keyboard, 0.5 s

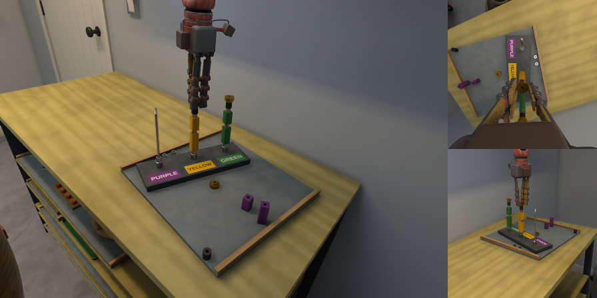R -53 274 655, -1 100 0, -51 -1 86, 26. Base. Camera 496, 4 54 84, 100 -8 0

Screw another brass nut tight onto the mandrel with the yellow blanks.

> k1 e59 x3
